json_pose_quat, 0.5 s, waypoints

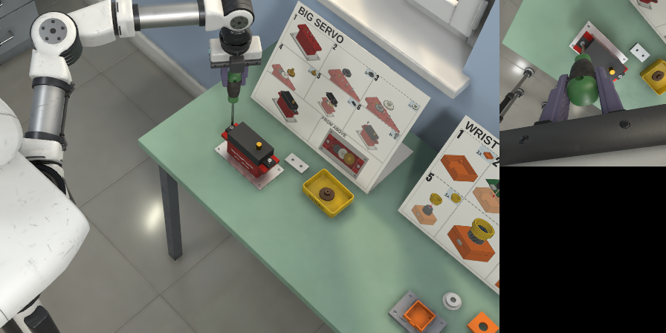R 798 16 262, 1 1 -100, 75 -66 1, 31. Camera 7 -647 1494, 43 33 -84, 66 -75 5
{"arm": {"position": [0.798, 0.016, 0.262], "rotation": [0.000, -0.910, -0.415, -0.007], "gripper": 0.031}}

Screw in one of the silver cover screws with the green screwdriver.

{"arm": {"position": [0.796, 0.017, 0.250], "rotation": [-0.001, -0.693, -0.721, -0.005], "gripper": 0.022}}
